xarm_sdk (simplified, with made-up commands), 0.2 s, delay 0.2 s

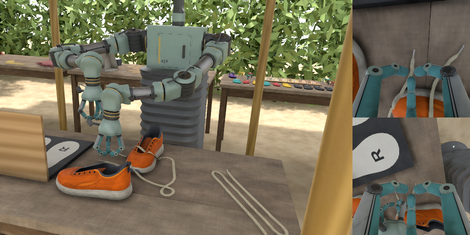R 421 -263 123, 0 0 -100, -64 77 0, 14, tips 0 -16 133, 13 7 133, -13 8 133. L 536 -150 26, 10 -8 -99, -88 -47 -5, 14, tips 0 15 132, 13 -7 132, -13 -7 132. Base. Camera 1478 313 535, -93 -19 -32, -22 97 5
right.set_servo_cartesian([420.7, -263.3, 122.6, 180.0, 0.0, -140.3])
right.set_gripper_position(83)
right.move_thumb(0.0, -15.5, 133.2)
right.move_index(12.5, 7.4, 132.7)
right.move_middle(-12.5, 7.6, 132.7)
left.set_servo_cartesian([536.1, -149.5, 26.0, -177.1, -6.4, -62.5])
left.set_gripper_position(85)
left.move_thumb(0.0, 15.4, 132.2)
left.move_index(13.0, -7.4, 132.3)
left.move_middle(-13.0, -7.3, 132.3)
base.move(0.0, 0.0, 0.0)

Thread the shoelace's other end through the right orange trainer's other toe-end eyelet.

right.set_servo_cartesian([420.6, -263.4, 122.7, 180.0, 0.0, -140.3])
right.move_index(12.7, 7.6, 132.8)
right.move_middle(-12.8, 7.7, 132.9)
left.set_servo_cartesian([536.5, -149.2, 111.4, -177.1, -6.4, -62.4])
left.set_gripper_position(87)
left.move_thumb(0.0, 14.8, 133.0)
left.move_index(13.5, -7.7, 132.0)
left.move_middle(-12.9, -8.1, 132.3)
base.move(-0.2, 0.1, 0.0)
